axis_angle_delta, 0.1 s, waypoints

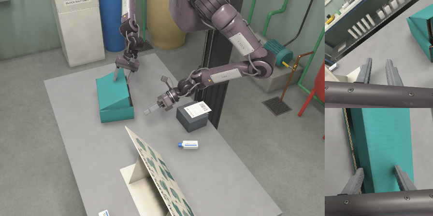R 377 -51 125, 41 18 -89, 91 -10 40, 61. L 312 225 149, 90 9 -42, -18 -80 -57, 27. Base. Camera 537 1153 1118, -22 -68 -70, -96 28 3

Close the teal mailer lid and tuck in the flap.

right position: -0.8 -0.1 -1.1; rotation: 0.14 -0.90 -0.42 0.4; gripper: 6.9
left position: -2.7 0.7 -0.5; rotation: 0.92 0.38 -0.11 22.1
base: 0.0 0.0 0.0
